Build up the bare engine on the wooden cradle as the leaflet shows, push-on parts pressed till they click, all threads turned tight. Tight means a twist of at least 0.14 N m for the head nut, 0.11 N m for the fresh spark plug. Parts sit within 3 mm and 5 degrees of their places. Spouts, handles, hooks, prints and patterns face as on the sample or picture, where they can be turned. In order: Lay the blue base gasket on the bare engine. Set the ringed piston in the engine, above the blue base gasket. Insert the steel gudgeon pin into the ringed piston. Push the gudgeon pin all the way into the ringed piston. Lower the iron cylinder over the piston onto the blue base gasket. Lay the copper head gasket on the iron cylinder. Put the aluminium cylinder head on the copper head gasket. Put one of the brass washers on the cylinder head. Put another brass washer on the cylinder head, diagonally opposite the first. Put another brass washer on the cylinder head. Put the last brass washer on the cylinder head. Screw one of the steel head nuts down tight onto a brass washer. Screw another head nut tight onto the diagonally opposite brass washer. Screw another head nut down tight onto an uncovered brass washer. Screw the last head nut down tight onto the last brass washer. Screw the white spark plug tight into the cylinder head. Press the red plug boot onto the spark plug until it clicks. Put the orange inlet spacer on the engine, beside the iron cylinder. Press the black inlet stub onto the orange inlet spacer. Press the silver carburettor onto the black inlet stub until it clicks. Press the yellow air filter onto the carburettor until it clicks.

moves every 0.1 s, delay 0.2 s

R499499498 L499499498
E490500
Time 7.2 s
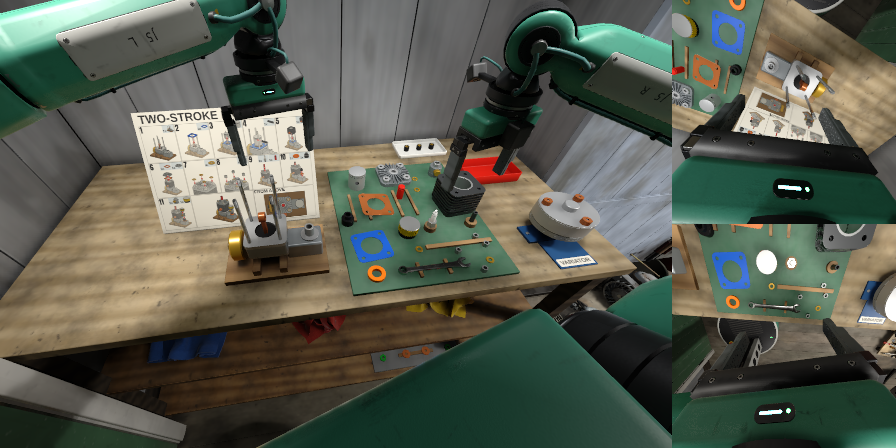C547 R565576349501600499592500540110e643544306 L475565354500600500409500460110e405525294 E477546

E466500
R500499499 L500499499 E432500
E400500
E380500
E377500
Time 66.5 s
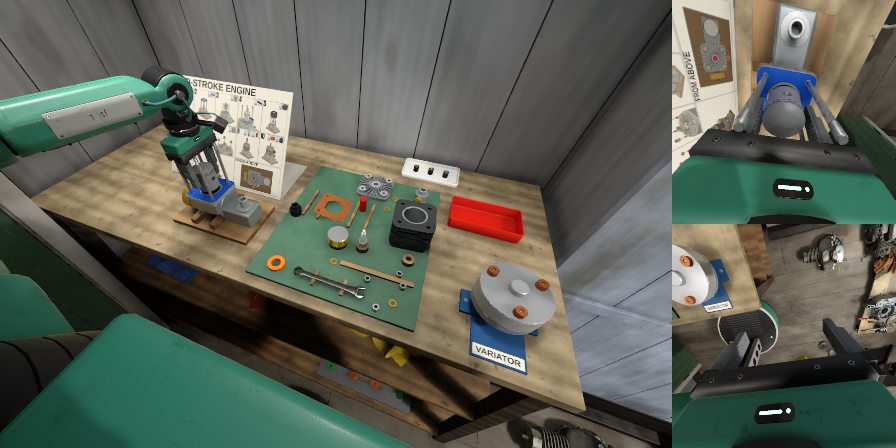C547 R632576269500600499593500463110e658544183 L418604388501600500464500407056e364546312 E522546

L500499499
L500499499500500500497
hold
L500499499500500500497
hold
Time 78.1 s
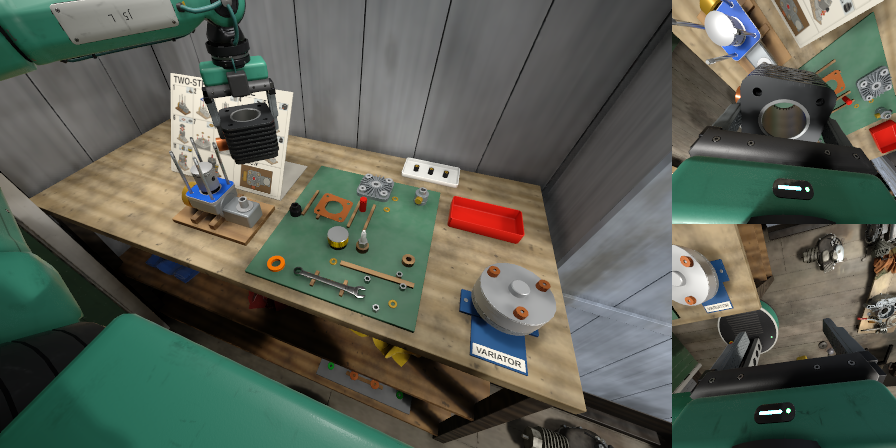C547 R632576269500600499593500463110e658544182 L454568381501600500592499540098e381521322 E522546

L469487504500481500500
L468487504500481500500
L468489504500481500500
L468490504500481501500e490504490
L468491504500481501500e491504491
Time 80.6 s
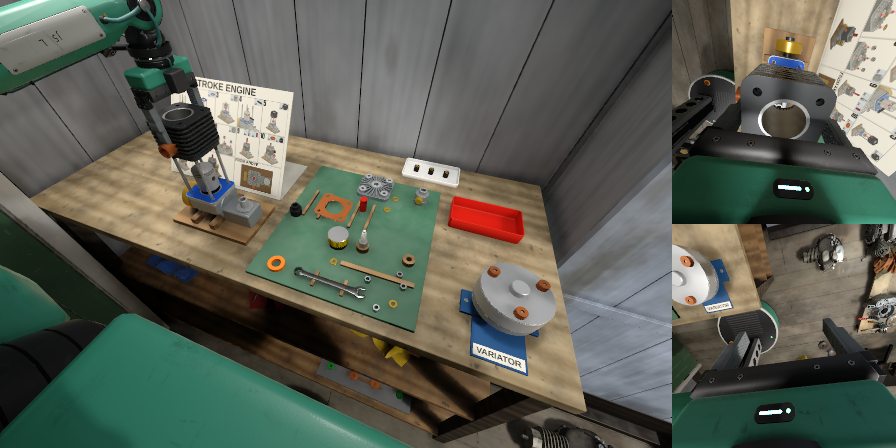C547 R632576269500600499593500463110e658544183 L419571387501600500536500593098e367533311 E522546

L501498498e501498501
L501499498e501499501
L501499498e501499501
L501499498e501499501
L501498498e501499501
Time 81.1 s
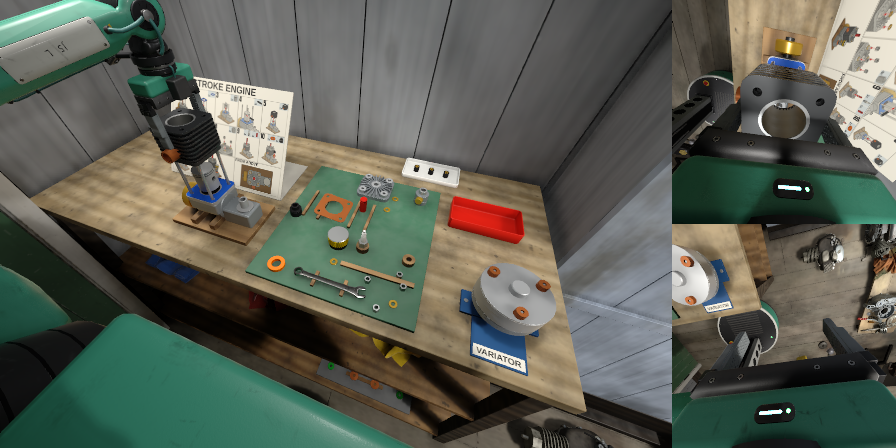C547 R632576269500600499593500463110e658544183 L418575387501600500536499593098e366536311 E522546

L501498497e501499501
L501499497e501499501
L501499498e501499501
L501499498e501500501
L501499498e501499501
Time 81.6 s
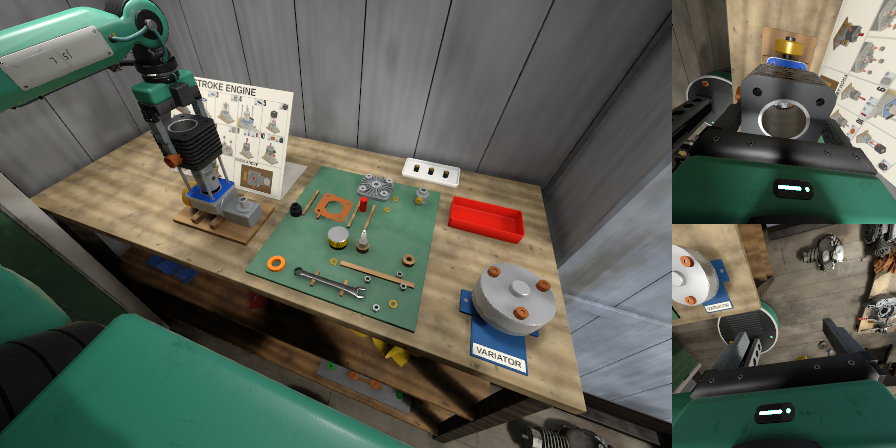C547 R632576269500600499593500463110e658544183 L418578387501600500536500593098e365537311 E522546

L501499498e501499501
L500499498e501499501
L500499498e501499501
L501498498e501499501
L501498497e501499501
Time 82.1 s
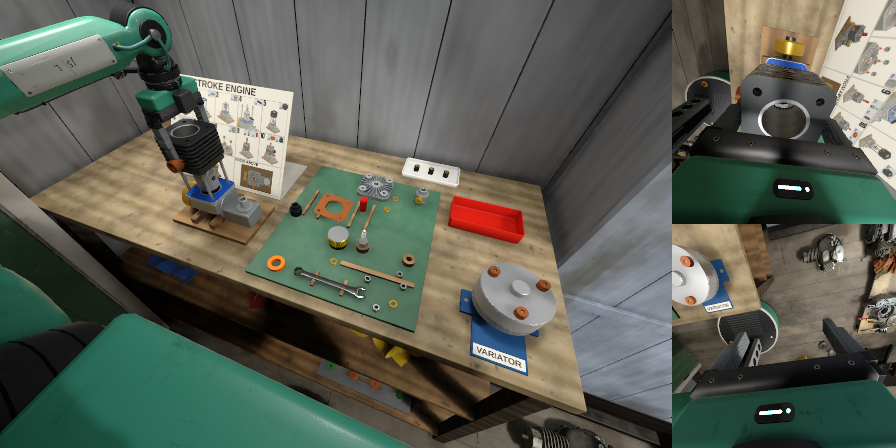C547 R632576269500600499593500463110e658544183 L418581387501600500535499593098e365538311 E522546

L501499497
L501499497499500500500
L501499496
L500499496
L500499497
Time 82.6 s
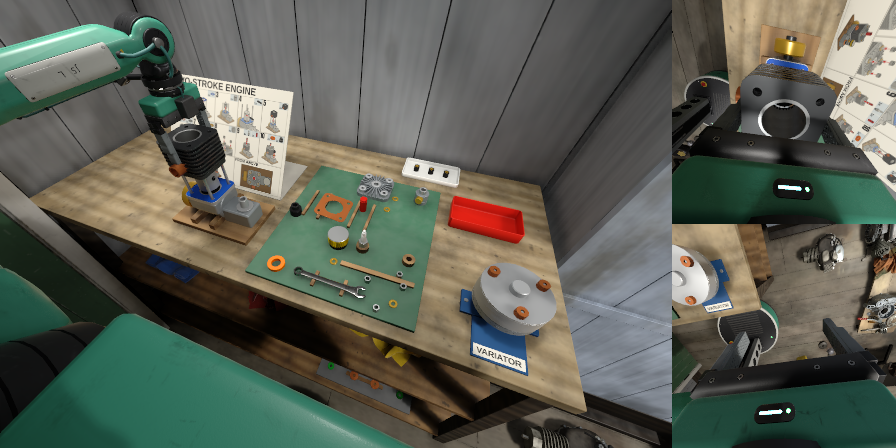C547 R632576269500600499593500463110e658544183 L419584387502600499535500594098e365538311 E522546

L500499497
L501500497e502504504
L501501497499500501500e502504504
L500503497e501502502
L500505497e501502502
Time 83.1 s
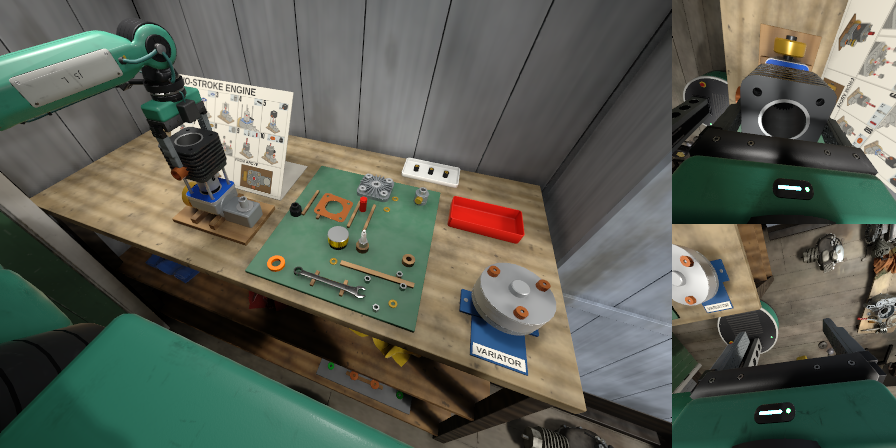C547 R632576269500600499593500463110e658544183 L419585387501600500535499594098e365540311 E522546

L500508497e501502502
L500507497e500500500
hold
hold
hold
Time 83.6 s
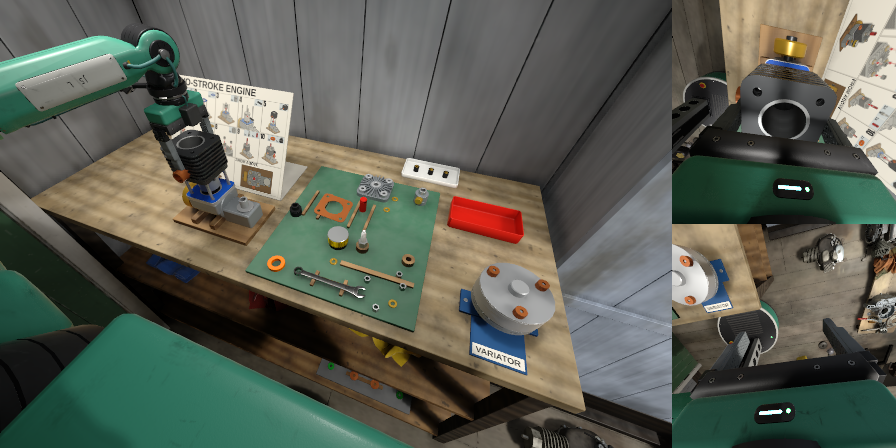C547 R632576269500600499593500463110e658544183 L419587387501600500535500594098e365541312 E522546

L500508497
L500514498500500500500
L500518498
L500518499
L500517498
L499516498
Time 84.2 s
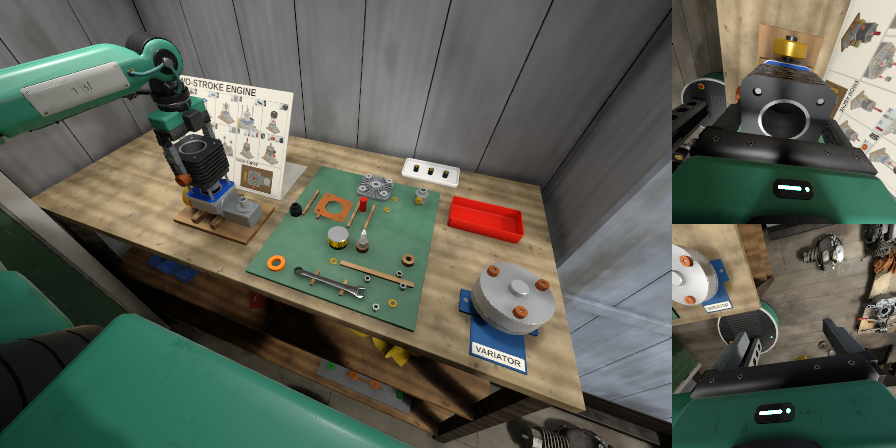C547 R632576269500600499593500463110e658544183 L419592387500600500535500594098e364542312 E522546

L499514498
L500512498
L500511498500500500500
L500510498
hold
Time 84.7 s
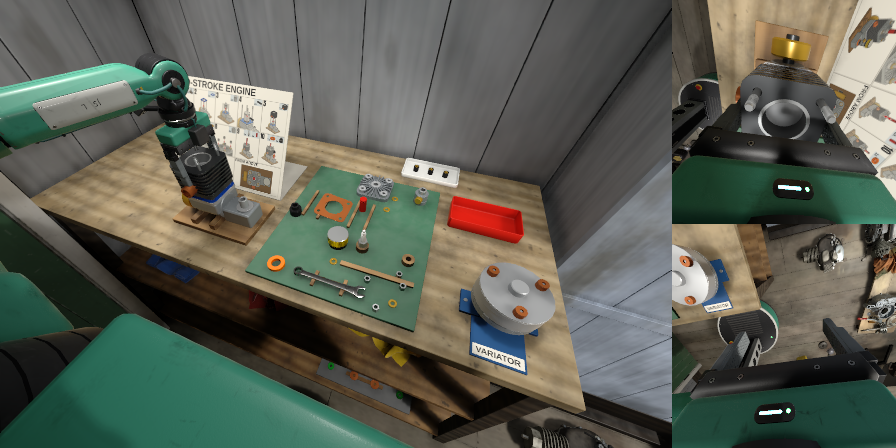C547 R632576269500600499593500463110e658544183 L419599387501600500535499594098e364544312 E522546

hold
hold
L499506498500500500512
hold
hold
hold
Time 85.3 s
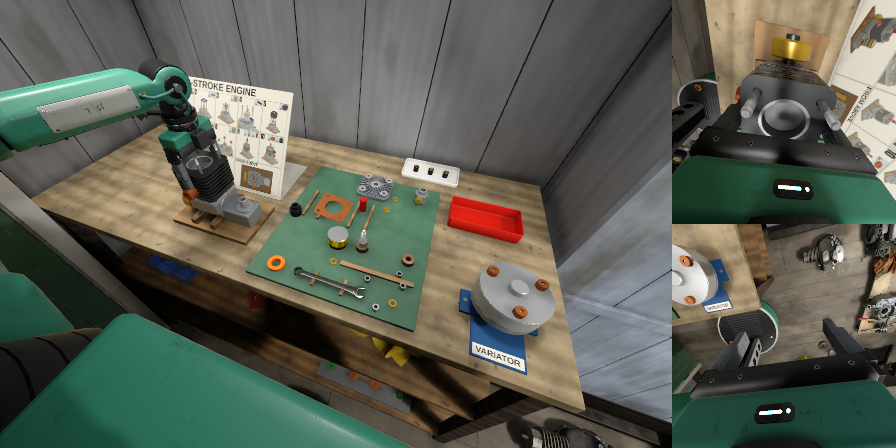C547 R632576269500600499593500463110e658544183 L419601388501600500536500593109e364544312 E522546

hold
hold
L499499497
L498491497
L499478499
L500467499
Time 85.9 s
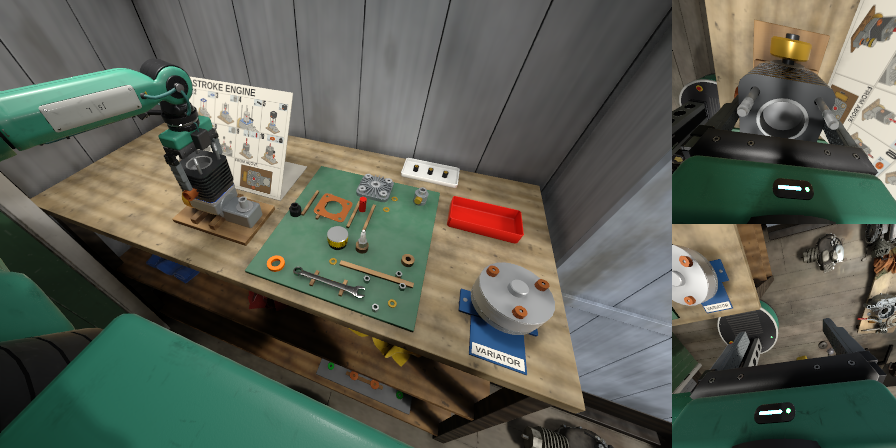C547 R632576269500600499593500463110e658544183 L418601387500600499536501593110e364544312 E522546

L504458499
L508453499500501500500
L519454500
L531461500
L542476501
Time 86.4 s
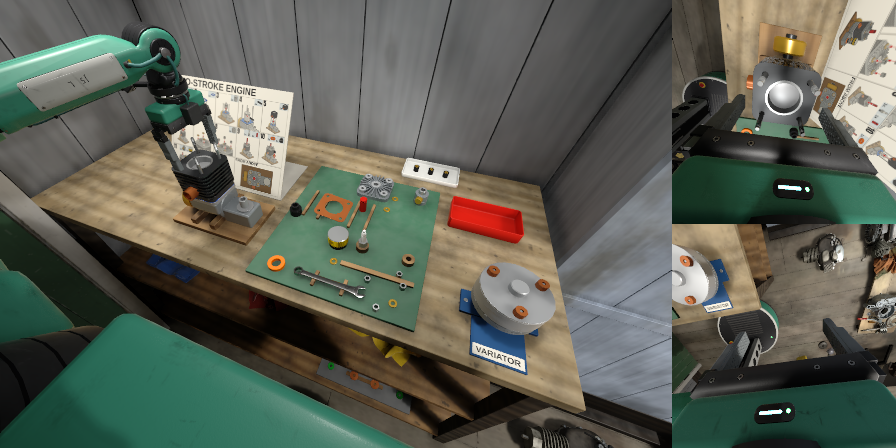C547 R632576269500600499593500463110e658544183 L421582387501600500536499593110e367539314 E522546

L549491501500501500500
L552505501
L551513501e528487523
L549520501500501499500e528489522
L547523501
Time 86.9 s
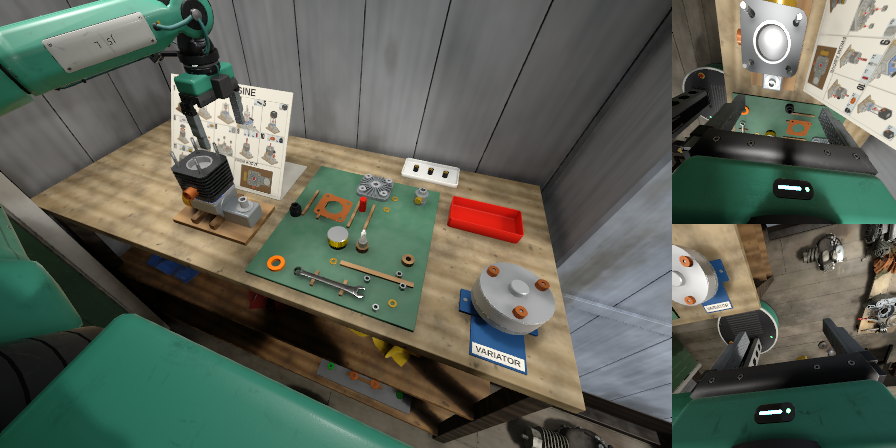C547 R632576269500600499593500463110e658544183 L444575388500600500537500593110e379530325 E522546

L545527501
L544529501500501500493
L543530502
L542531502
L541533501501501499500e534505520
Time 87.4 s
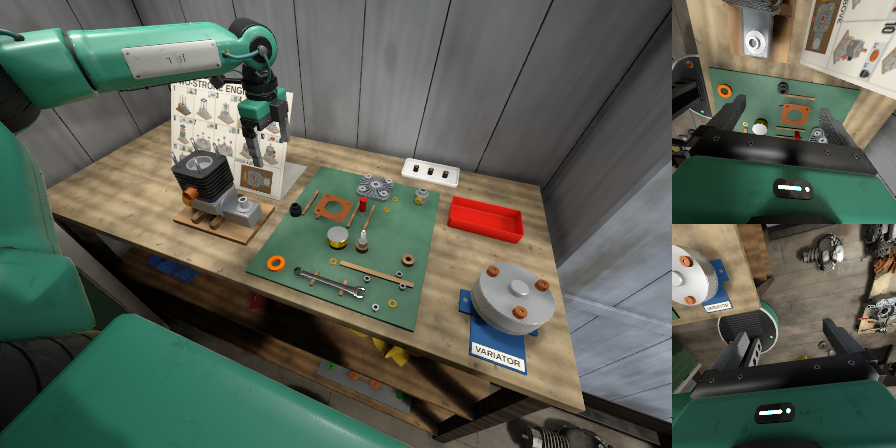C547 R632576269500600499593500463110e658544183 L468589390500600499539500592103e394529337 E522546

L539535500e534505518
L537536501e535510518
L535538501500501500500
L532538501
L527536501
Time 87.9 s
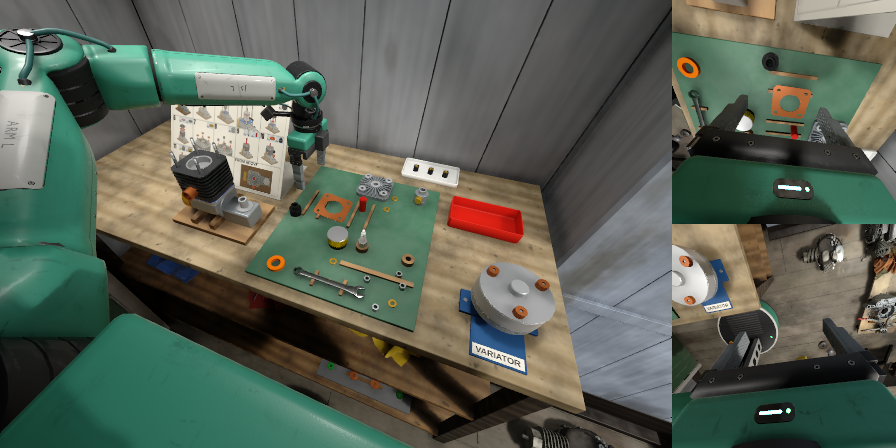C547 R632576269500600499593500463110e657544183 L489607391501600500539500592103e412533346 E522546

L517530500
L509522499
L503511499
L500503499
hold
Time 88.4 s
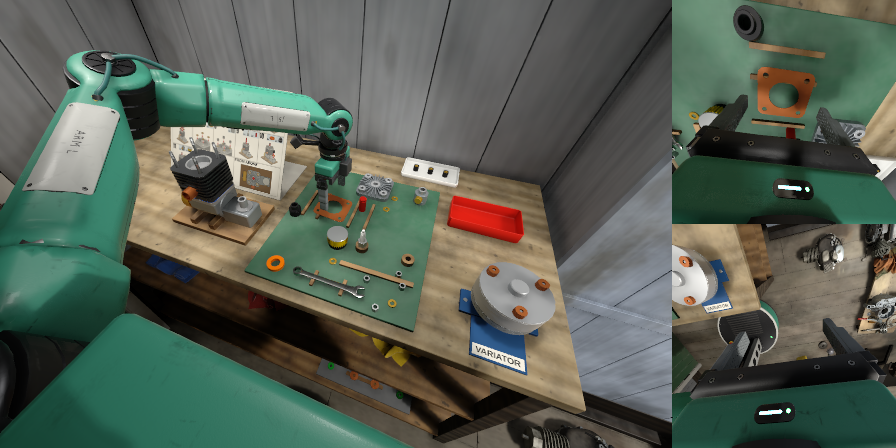C547 R632576269500600499593500463110e657544183 L499622391500600500540500592103e421540350 E522546

hold
L498503500501499499500
L497508500501497499500
L497513499500497500500
L498514499
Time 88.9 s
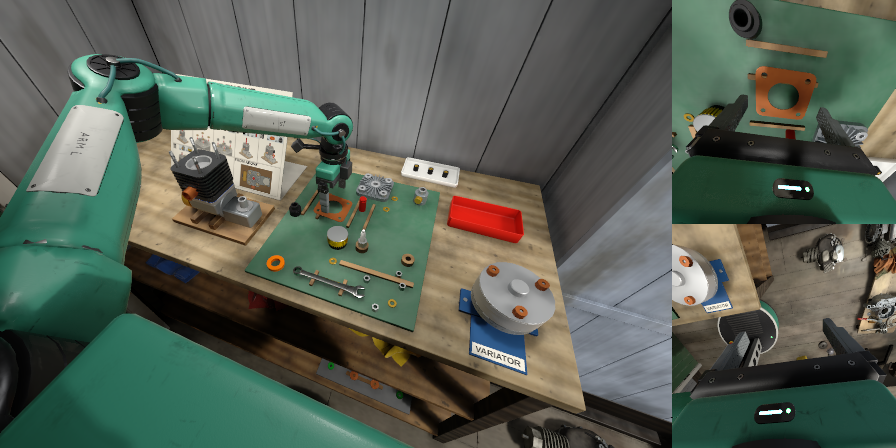C547 R632576269500600499593500463110e657544183 L499624392501600501538499592103e420540350 E522546

L499513499
L500511499
hold
L499502500
hold
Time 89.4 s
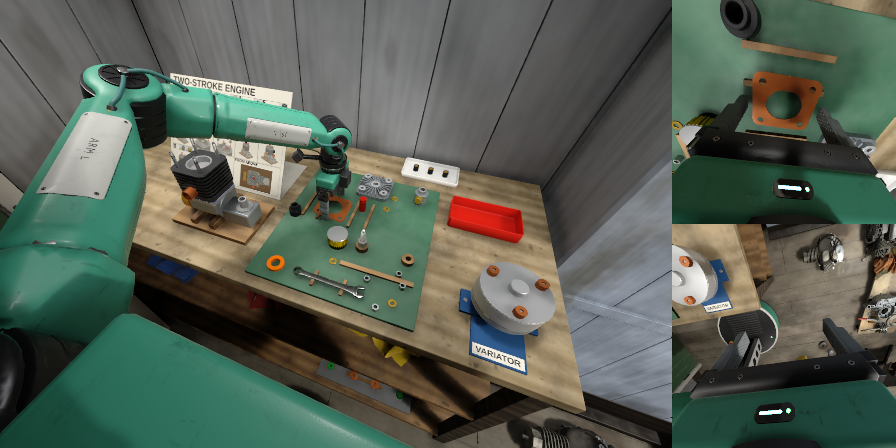C547 R632576269500600499593500463110e657544183 L499631391501600500537500593103e421543351 E522546

L499499499500500500494
L499499499
L499499499500500500494
hold
L499499499500500500494
hold
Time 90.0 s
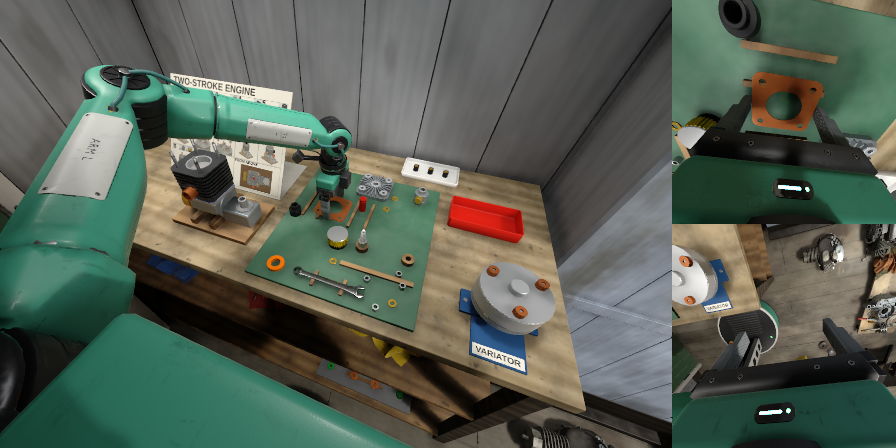C547 R632576269500600499593500463110e657544183 L499631391501600500537500593093e421544351 E522546

hold
hold
L499499500500500500494
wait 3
L499487499
L498473499e497486497
L496459499e494479495
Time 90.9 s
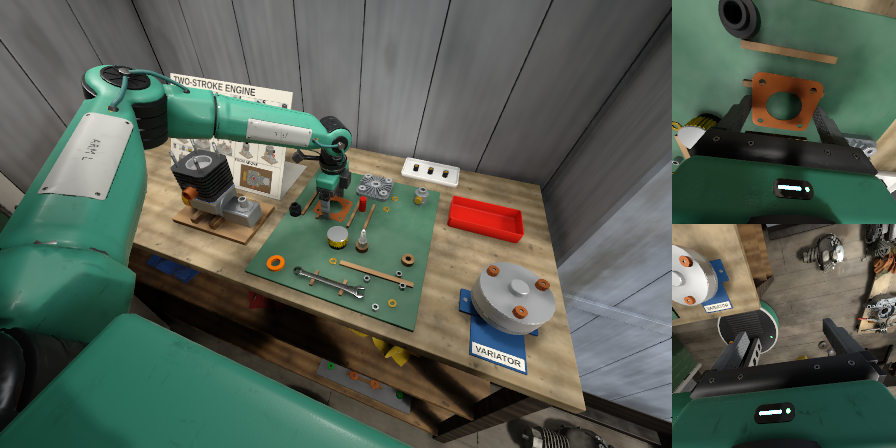C547 R632576269500600499593500463110e657544183 L499631391501600500537500593091e421544351 E522546

L491452498
L483449499
L474450499
L467454498
L462458498
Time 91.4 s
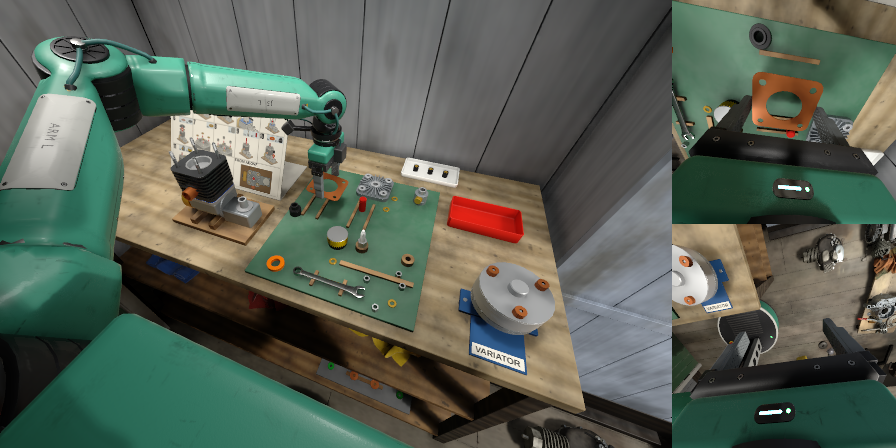C547 R632576269500600499593500463110e657544183 L493606391501600500537499593091e412532346 E522546

L458462498
L455465498500499500500
L453469497e466494479
L451472497500500500500e467496478
L450475497
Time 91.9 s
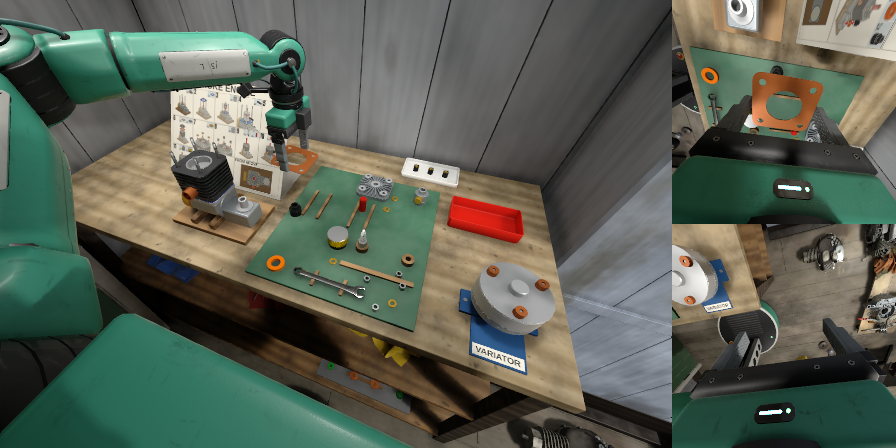C547 R632576269500600499593500463110e658544183 L471587390501600501536499593091e394528336 E522546

L448477497
L447480498
L447483498
L446486498
L445490497
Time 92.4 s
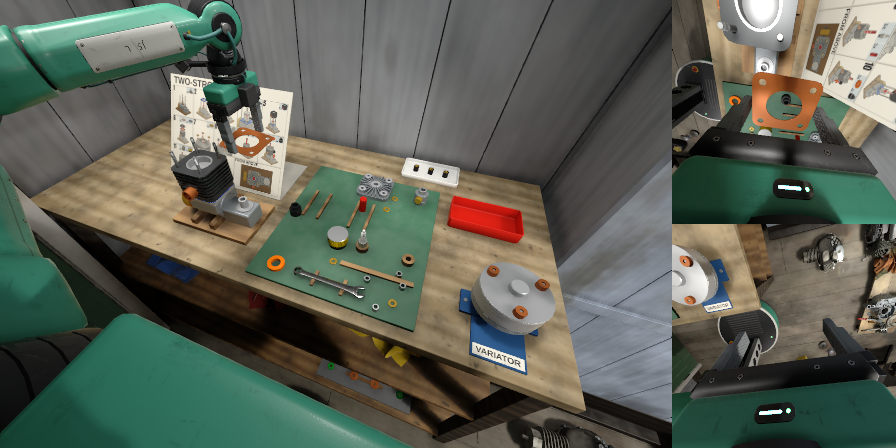C547 R632576269500600499593500463110e658544183 L445576389502600501537499593091e378531324 E522546

L448496497e478512479
L453502497
L466508498
L480512499
L492509499
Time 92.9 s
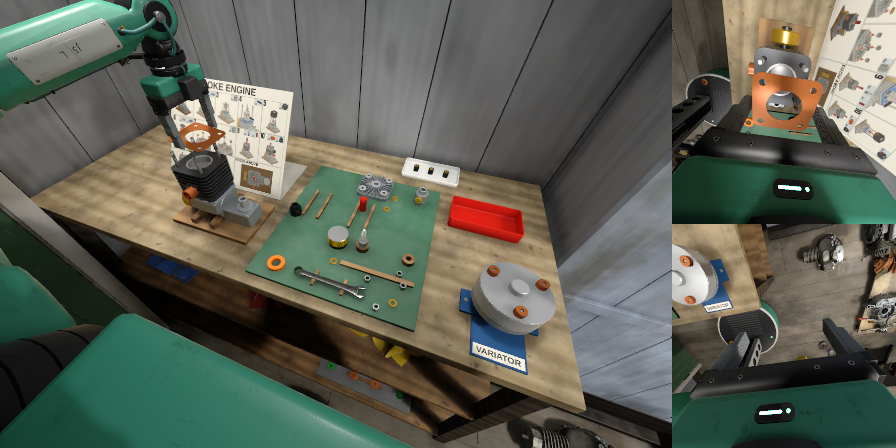C547 R632576269500600499593500463110e658544183 L420575388502600501537499593091e366538313 E522546

L498503499
hold
hold
hold
hold
hold
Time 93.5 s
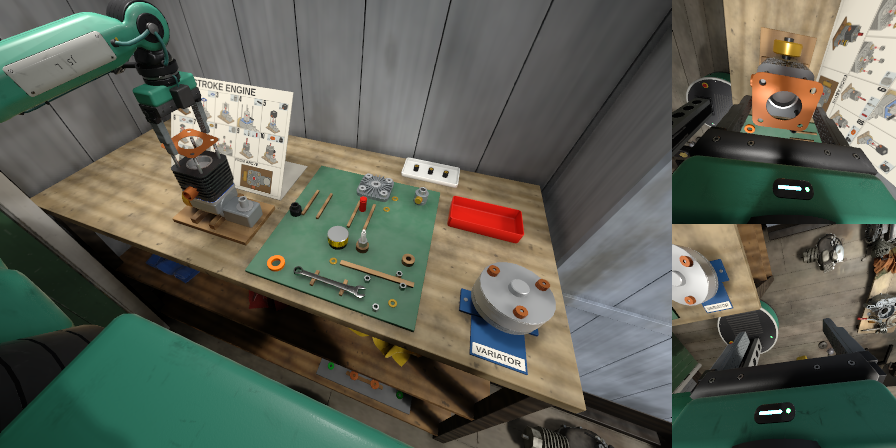C547 R632576269500600499593500463110e658544183 L418578388501600501537499593091e365540312 E522546

L501499499
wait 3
L499500498
L499502498500499500500
L500504498
L500505498
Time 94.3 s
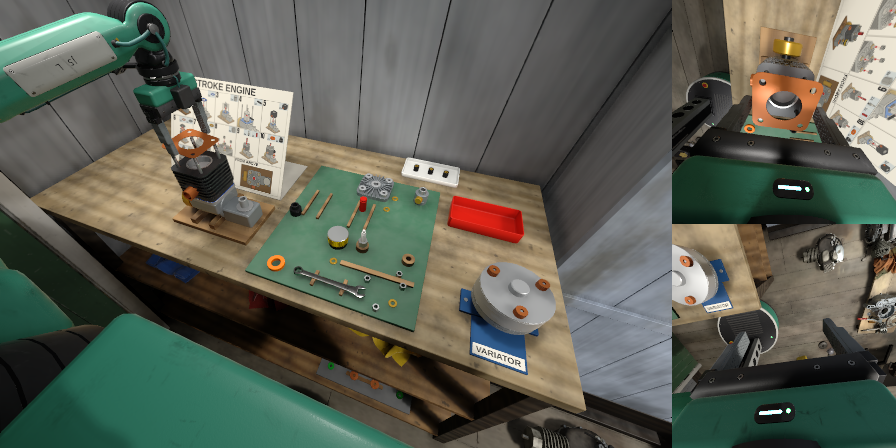C547 R632576269500600499593500463110e658544183 L418578388501600501537499593091e365540312 E522546

L500505498
L500505498
L500505498
L499505499
L499505499
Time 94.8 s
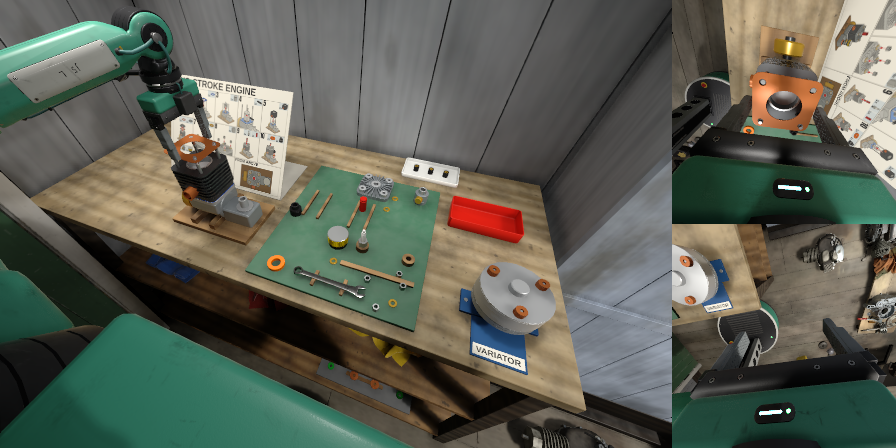C547 R632576269500600499593500463110e658544183 L418582387501600500536499593091e365541312 E522546

L500505499
L500505499
L500504499
L500504499
L500505499
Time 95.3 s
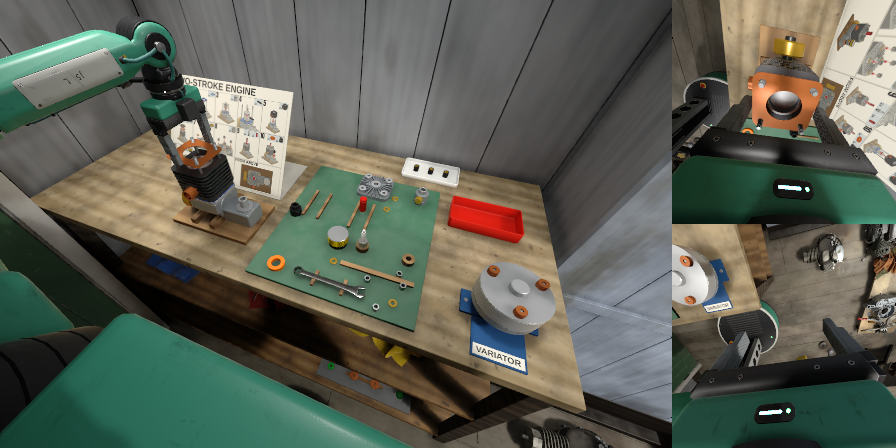C547 R632576269500600499593500463110e658544183 L418585387501600500536499593091e365542312 E522546

L499505499
L499505499
L500505499
L500505499
L500504499
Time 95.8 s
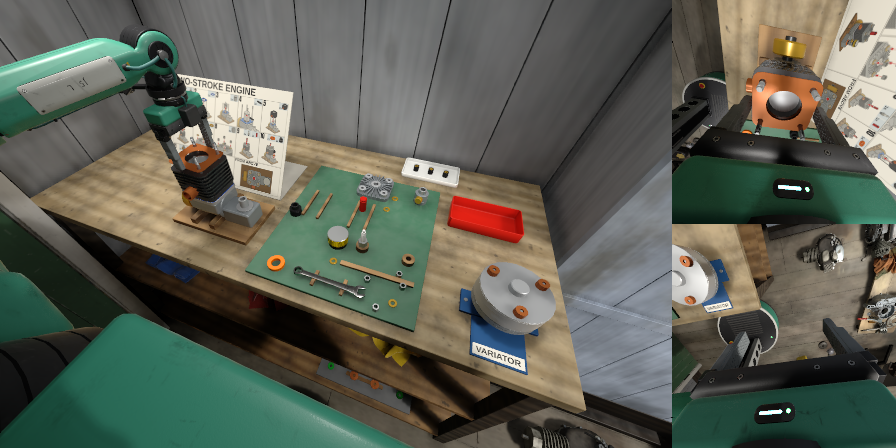C547 R632576269500600499593500463110e658544183 L418588387501600500536499593091e364543312 E522546

L500504499
L500505499
L500505499
L500502500500499500494
L500500500500500500500
